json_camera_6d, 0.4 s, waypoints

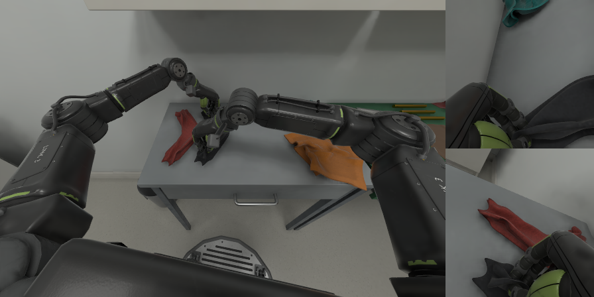R -55 4 509, 0 64 77, -88 -36 30, 0, tips 16 43 122, 21 58 125, 4 58 124, -12 54 121, -28 57 109. L -52 -147 638, 0 64 77, -91 33 -27, 0, tips 16 -43 122, 21 -59 125, 4 -59 124, -13 -54 121, -28 -56 109. Base. Head 10 50. Camera 1192, 0 -64 -77
{"right": {"position": [-0.055, 0.004, 0.509], "rotation": [-0.467, 0.682, -0.562, -0.884, -0.360, 0.298], "gripper": 0.000, "thumb": [0.016, 0.043, 0.122], "index": [0.021, 0.058, 0.125], "middle": [0.004, 0.058, 0.124], "ring": [-0.012, 0.054, 0.121], "little": [-0.028, 0.057, 0.109]}, "left": {"position": [-0.052, -0.147, 0.638], "rotation": [0.424, 0.693, -0.583, -0.906, 0.327, -0.270], "gripper": 0.000, "thumb": [0.016, -0.043, 0.122], "index": [0.021, -0.059, 0.125], "middle": [0.004, -0.059, 0.124], "ring": [-0.013, -0.054, 0.121], "little": [-0.028, -0.056, 0.109]}, "base": [0.000, 0.000, 0.000], "head": [0.175, 0.872]}

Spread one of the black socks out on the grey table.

{"right": {"position": [-0.054, 0.004, 0.509], "rotation": [-0.467, 0.682, -0.562, -0.884, -0.360, 0.298], "gripper": 0.000, "thumb": [0.017, 0.051, 0.118], "index": [0.021, 0.050, 0.122], "middle": [0.004, 0.056, 0.123], "ring": [-0.012, 0.054, 0.121], "little": [-0.028, 0.057, 0.109]}, "left": {"position": [-0.050, -0.148, 0.638], "rotation": [0.424, 0.693, -0.583, -0.906, 0.327, -0.271], "gripper": 0.000, "thumb": [0.017, -0.053, 0.118], "index": [0.020, -0.050, 0.122], "middle": [0.004, -0.057, 0.123], "ring": [-0.013, -0.054, 0.121], "little": [-0.028, -0.056, 0.109]}, "base": [0.000, 0.000, 0.000], "head": [0.175, 0.872]}
